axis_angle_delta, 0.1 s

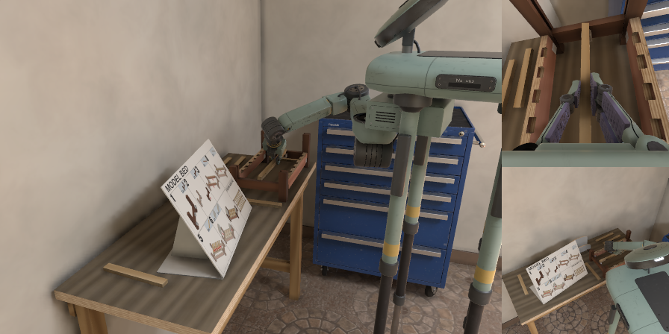R 687 -189 90, 30 -63 -72, -95 -22 -21, 15. Base. Camera -106 1187 660, 52 -77 -36, -83 -55 -2

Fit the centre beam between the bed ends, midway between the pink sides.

position: -0.2 0.0 -0.2; rotation: -0.48 0.88 0.00 1.6; gripper: 0.0
